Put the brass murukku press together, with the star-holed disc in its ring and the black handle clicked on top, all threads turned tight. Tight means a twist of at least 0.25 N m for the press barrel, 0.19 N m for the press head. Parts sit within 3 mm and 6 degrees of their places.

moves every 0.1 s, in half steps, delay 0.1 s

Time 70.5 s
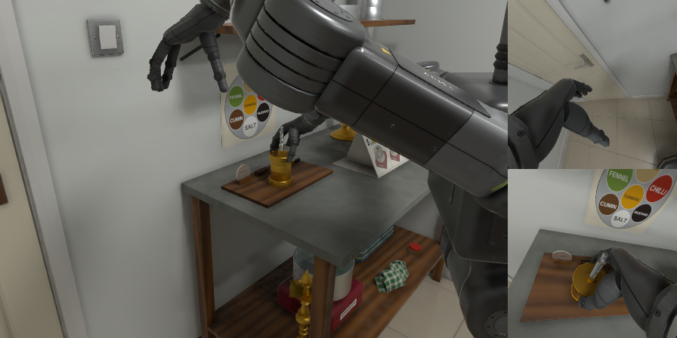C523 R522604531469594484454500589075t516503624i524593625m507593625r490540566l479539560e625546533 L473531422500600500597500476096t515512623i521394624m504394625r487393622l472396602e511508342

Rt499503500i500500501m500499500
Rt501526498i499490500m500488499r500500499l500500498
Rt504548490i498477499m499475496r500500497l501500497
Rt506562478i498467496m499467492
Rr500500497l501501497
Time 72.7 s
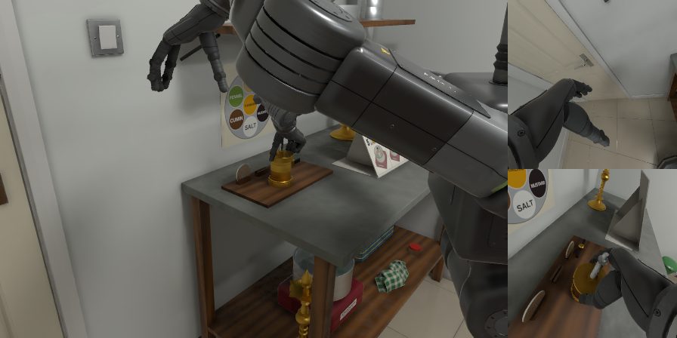C523 R522605531478593529581501559069t516507625i525591625m507592625r490543556l478541551e577538527 L473531422500600500597500476096t515512623i521394624m504394625r487393622l472396602e511508342

R493508495499600498500e424494457
R492510497500600500500e434504459
R492514497500598500500e447522466
R493518498500592500500e455534472
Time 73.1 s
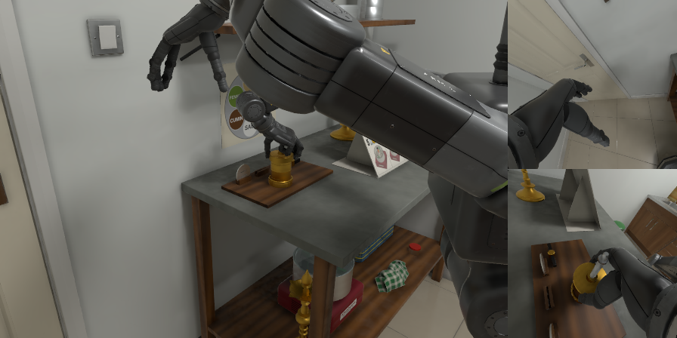C523 R521605531499593536600500502069t517508625i525591625m507592625r490543556l478541551e567537521 L473531422500600500597500476096t515512623i521394624m504394625r487393622l472396602e511508342

R493520498498580501500
R494520500498568501500
R496522501498558501500
R496522501500556503500
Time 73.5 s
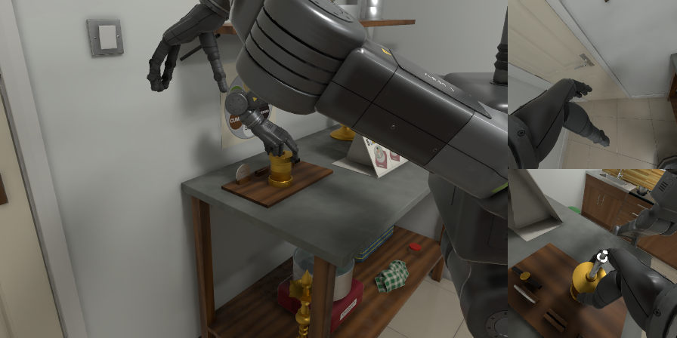C523 R521605531519593531585500448069t520507625i525591625m507592625r490543556l478541551e560542516 L473531422500600500597500476096t515512623i521394624m504394625r487393622l472396602e511508342

R496522501500554503500e489518491
R497524503500554503500e489516493
R497522503501554502500e496518495
R497522503501554502500
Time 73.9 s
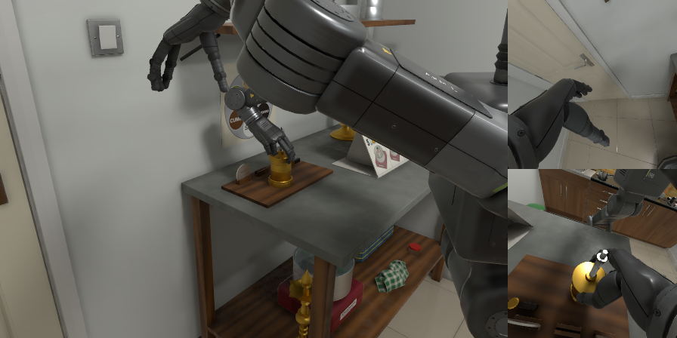C523 R521606531529593521560499420069t521507624i525591625m507591624r490543556l478541551e558545514 L473531422500600500597500476096t515512623i521394624m504394625r487393622l472396602e511508342

R497522503501556502500
R497522503503556503500
R498522501503554503500
R500522503503556503500
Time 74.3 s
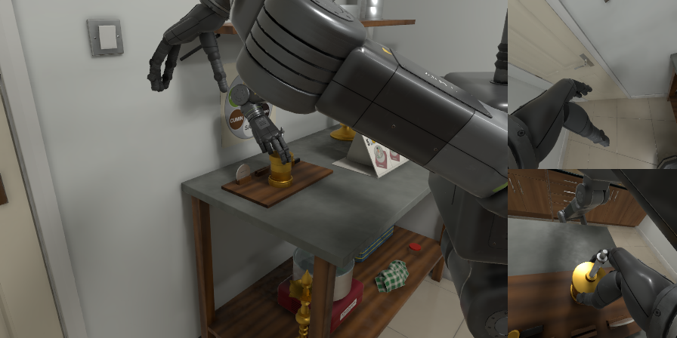C523 R521606531535593509526499403069t521507624i526590625m508591624r490543556l478541551e559548515 L473531422500600500597500476096t515512623i521394624m504394625r487393622l472396602e511508342

R498522501503548500500
R498500501500500500500
R499500498
hold
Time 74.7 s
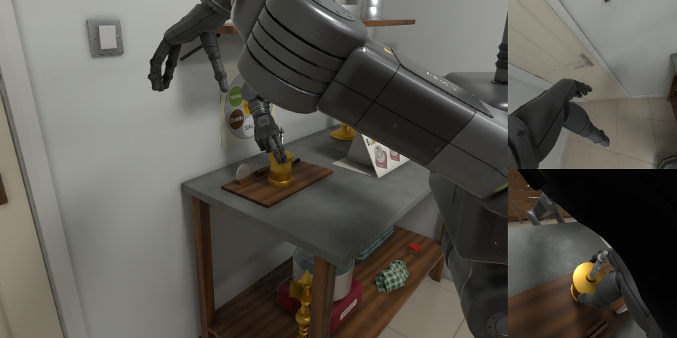C523 R522605532536593500503499400069t519507624i525590625m507591624r490543556l478541551e563548518 L473531422500600500597500476096t515512623i521394624m504394625r487393622l472396602e511508342

hold
hold
R500502497t502561477i497469496m499469493
R500498497t500532496i499485500m500485499
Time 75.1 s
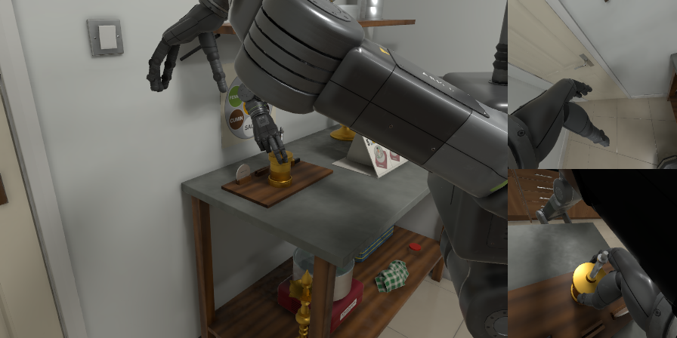C523 R521605532536593502508499400069t519507624i524590625m506591624r490543556l478541551e562548518 L473531422500600500597500476096t515512623i521394624m504394625r487393622l472396602e511508342

R500494497t500499500i501500500m500499500
Ri500501500m500501500
R500494497500498500500t500499500i500501500m500501500
R500494497500488500500t500499499i500501500m500501500
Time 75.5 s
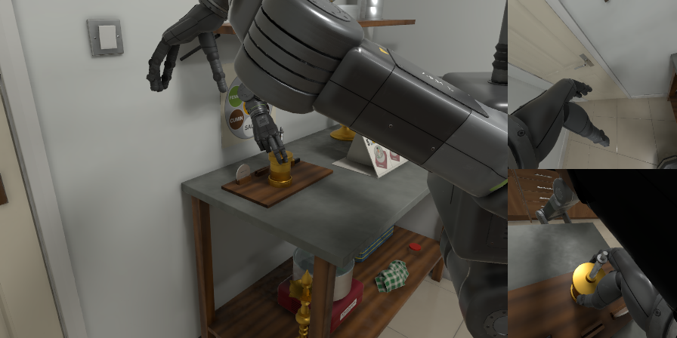C523 R521605532536593502508499400073t519504624i525592625m506593625r490543556l478541551e563547518 L472531422500600500597500476096t515512623i521394624m504394625r487393622l472396602e511508342

R502496496500474500500t500498499i500502500m500502500e479492481
R502498493501458502500t498492499i499508500m500508500r500499502l501498502e475480480
R501496492501446502500t497488500i499513499m500515500r500498506l501498505
R502496490500438500500t497488500i499510499m500511500r500498504l500499504e478476480
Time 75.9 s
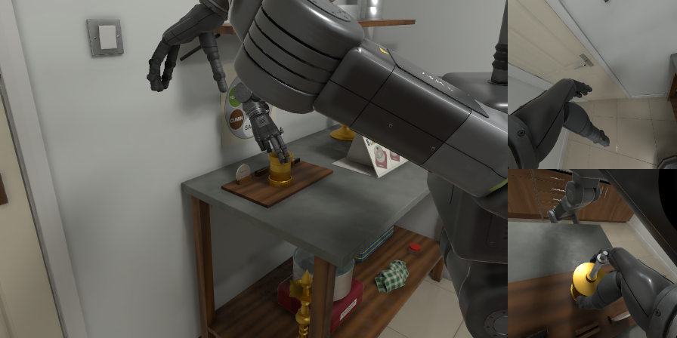C523 R521605532535593508524499403080t519501624i525596625m506596625r490543556l478541551e560545516 L473531422500600500597500476096t515512623i521394624m504394625r487393622l472396602e511508342

R503498492502436499500t498494500m500505500r500497504l500499503
R504496492500438500500t498499500r500499505l500500502
R501492492500444500500i500498501
R497478487500460500500t499501500i500497501m500498500l501500502
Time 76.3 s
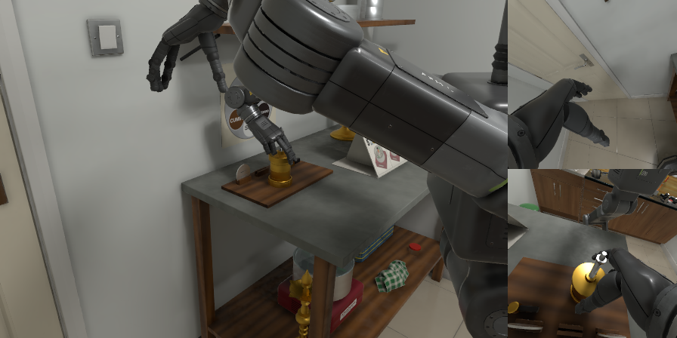C523 R521605531528593522563499422096t516490624i524607624m506607625r490540562l478539556e557540513 L472531422500600500597500476096t515512623i521394624m504394625r487393622l472396602e511508342

R489462478500478500500i500496501m500496500r500500502
R476452465500490500500m500495501l500500502
R469450458500494500500t500505500i500497500m500497500r500500501l500500502e471468466
R476452468500478500500t500511501i500492500m500493500e481460469
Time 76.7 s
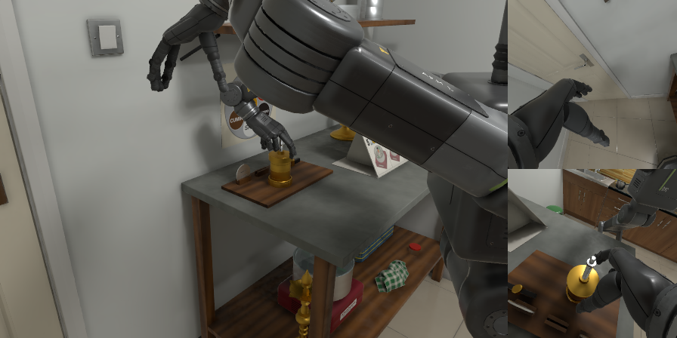C523 R518599528523593527577499437096t515491624i524602625m506603625r490540566l479539558e556535512 L473531422500600500597500476096t515512623i521394624m504394625r487393622l472396602e511508342

R489454491498458501500t500514501i500488500m500489500e498458486
R506460513497442503500t500513500i500488500m500488500e514456504
R518470527497438503500t500511500i500488500m500488500
R521474534496436501500t500511500i500488500m500488500
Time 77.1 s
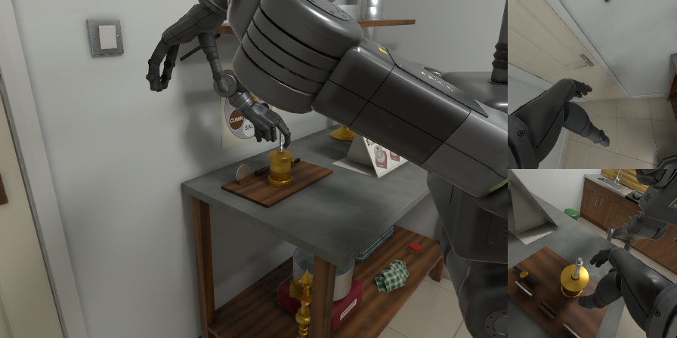C523 R515590526513594531593499463067t515507625i524589625m506591625r490540566l478539560e557523510 L472531422500600500597500476096t515512623i521394624m504394625r487393622l472396602e511508342

R523474536496434501500t500512500i500488500m500488500
R521476537496434501500i500495500m500488500
R521478534497436500500t500502500i500495500m500495500
R521480534496436498500t500502500i500497500m500496500
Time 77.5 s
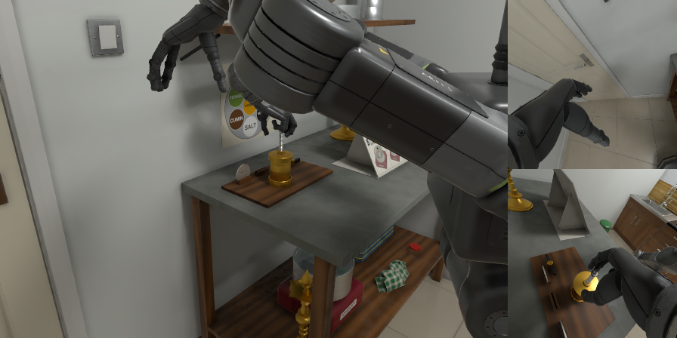C523 R518586533499595531600500503043t515518625i524577625m506578625r490540566l479539560e565518514 L473531422500600500597500476096t515512623i521394624m504394625r487393622l472396602e511508342

R520484536496436498500t500503500i500496500r500500499e566494538
R520490536496436498500t500501500i500498500r500501500e570508543
R521496537496436498500t500504499i500497499m500498499r500500499e576524546
R518504537497436497500t500499500i500501500m500499500r500500501e580536545
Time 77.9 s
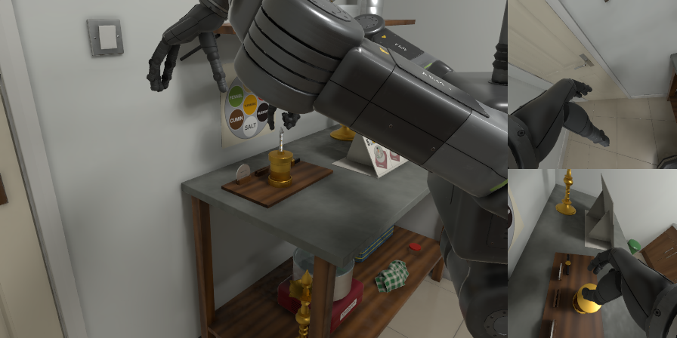C523 R522583540487596525589500546037t515521625i524573625m506574625r490540566l479539560e579516522 L473531422500600500597500476096t515512623i521394624m504394625r487393622l472396602e511508342

R520508538497436497500t500499500i500501500e582550543
R518512537497436497500e586558540
R518518537497436497500m500501500e589566534
R518524537500436497500r500500499e587566525
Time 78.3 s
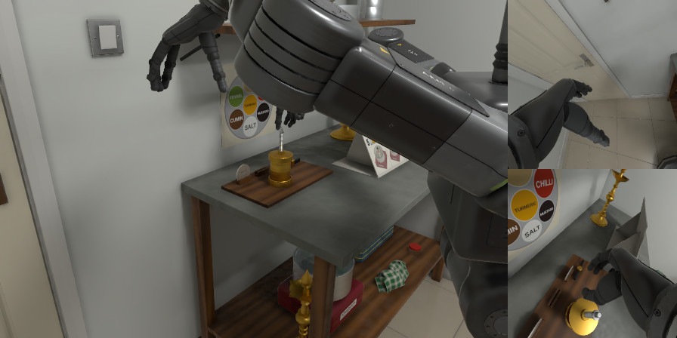C523 R525585548480597514559500580037t515520624i524573625m506573625r490540567l479539560e596525530 L473531422500600500597500476096t515512623i521394624m504394625r487393622l472396602e511508342

R520528538500436497500e586564518
R518534537500436497500
R518540537499434496500
R517544535499434496500
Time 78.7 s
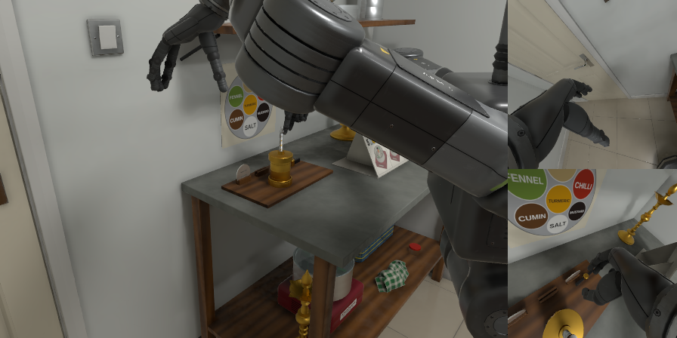C523 R528591556478597504519500598038t515520624i524573625m506574625r490540566l479539560e613538534 L473531422500600500597500476096t515512623i521394624m504394625r487393622l472396602e511508342

R518546537500434497500
R517548538502436496500
R515550537502436496500
R514556532502438496500
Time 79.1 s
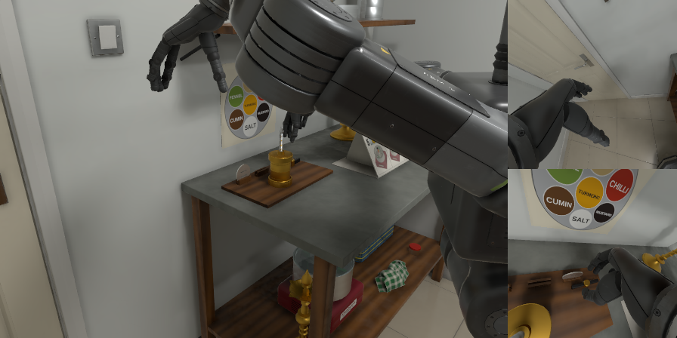C523 R532601563482598494473500596038t515520624i524573625m506574625r490540566l479539560e626546533 L473531422500600500597500476096t515512623i521394624m504394625r487393622l472396602e511508342

R513558531502444499500
R510554521502462499500
R508544512500480500500
R501528502500492500500
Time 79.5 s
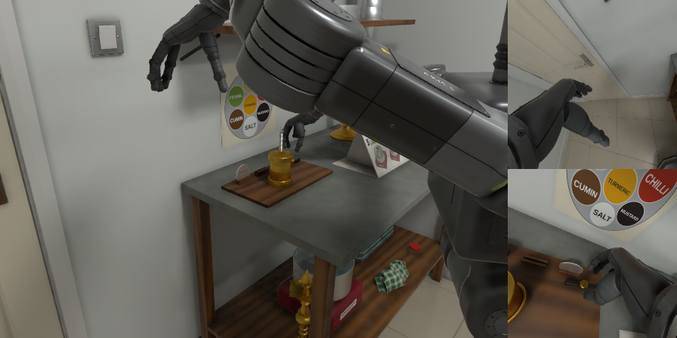C523 R535613570487599489440501580038t515520624i524573625m506574625r490540566l479539560e630548533 L473531422500600500597500476096t515512623i521394624m504394625r487393622l472396602e511508342

R500514500
R500504497
R502500499501500502500
hold
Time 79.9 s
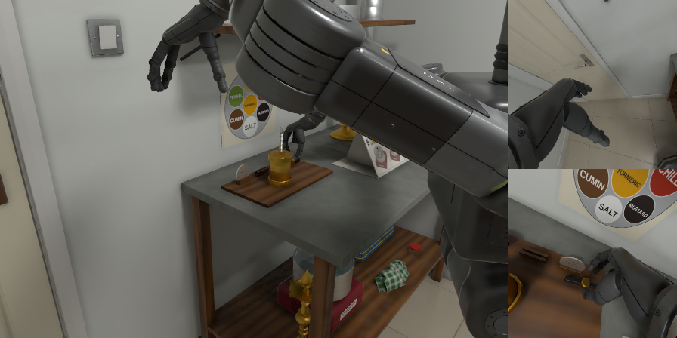C523 R535617570488599489437501577038t515520624i524573625m506574625r490540566l479539560e629548533 L473531422500600500597500476096t515512623i521394624m504394625r487393622l472396602e511508342

hold
hold
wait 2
R500494497
hold
